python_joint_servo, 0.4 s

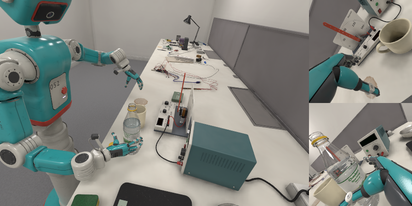R joints 8 13 4 93 99 -51 6, 371 -80 103, 8 100 0, 100 -8 0, 63, tips 10 -21 73, 13 80 77, 3 83 74, -8 84 72, -19 78 60. L joints 15 67 -5 135 50 -82 43, 317 221 145, 0 0 -100, -100 0 0, 63, tips 10 8 81, 14 -69 82, 3 -70 83, -8 -70 80, -19 -69 68. Torso joints 298. Camera 483 -479 493, -6 85 -52, 99 12 8
right.servo_j([0.133, 0.221, 0.061, 1.629, 1.722, -0.892, 0.108])
right.gripper.move(0.063)
right.move_thumb(0.010, -0.021, 0.073)
right.move_index(0.013, 0.080, 0.077)
right.move_middle(0.003, 0.083, 0.074)
right.move_ring(-0.008, 0.084, 0.072)
right.move_little(-0.019, 0.078, 0.060)
left.servo_j([0.262, 1.165, -0.087, 2.360, 0.880, -1.433, 0.752])
left.gripper.move(0.063)
left.move_thumb(0.010, 0.008, 0.081)
left.move_index(0.014, -0.069, 0.082)
left.move_middle(0.003, -0.070, 0.083)
left.move_ring(-0.008, -0.070, 0.080)
left.move_little(-0.019, -0.069, 0.068)
torso.move(0.298)

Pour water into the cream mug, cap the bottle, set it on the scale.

right.servo_j([0.151, 0.220, -0.112, 1.637, 1.716, -0.720, 0.105])
right.move_thumb(0.010, -0.020, 0.074)
right.move_index(0.014, 0.081, 0.075)
right.move_middle(0.002, 0.081, 0.075)
right.move_ring(-0.008, 0.083, 0.072)
right.move_little(-0.019, 0.079, 0.059)
left.servo_j([0.262, 1.166, -0.086, 2.360, 0.881, -1.433, 0.752])
